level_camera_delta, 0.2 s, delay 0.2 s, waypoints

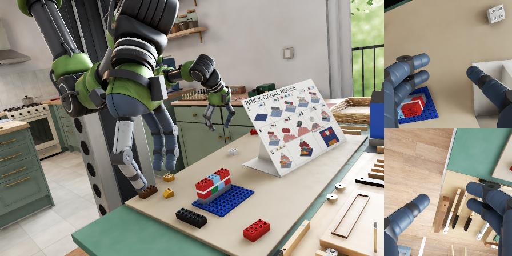R -85 151 375, 0 100 0, 41 0 91, 45, tips 0 -32 145, 12 30 146, -12 31 146. L 58 280 1042, -15 98 11, 92 10 37, 46, tips 0 32 146, 12 -31 147, -12 -31 147. Base. Camera 467, -4 25 97, 99 17 0

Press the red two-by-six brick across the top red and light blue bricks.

R500501499500500500499t500500499m500500500 L559490550516464504501t500500500i500500500m500500500 B500500500
